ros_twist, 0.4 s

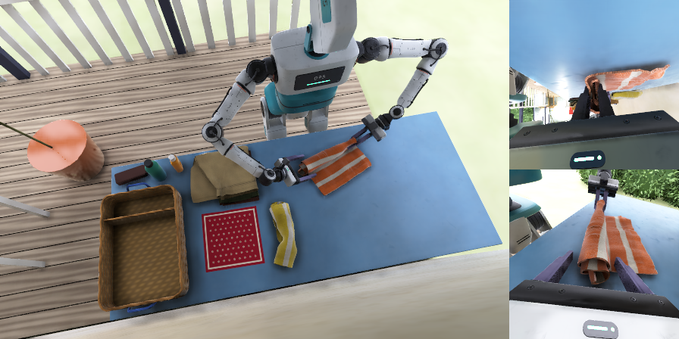R 386 -71 25, -23 83 -50, 96 26 0, 102. L 326 159 27, 22 -84 -50, 97 26 0, 16. Base. Camera 850 -400 1296, -37 6 -93, 22 98 -3

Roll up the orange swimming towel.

right_twist: {linear: {x: 0.000, y: 0.000, z: 0.000}, angular: {x: 0.00, y: 0.00, z: 0.00}}
right_gripper: {position: 0.064}
left_twist: {linear: {x: 0.000, y: 0.000, z: 0.000}, angular: {x: 0.00, y: 0.00, z: 0.00}}
left_gripper: {position: 0.014}
cmd_vel: {linear: {x: 0.000, y: 0.000}, angular: {z: 0.000}}
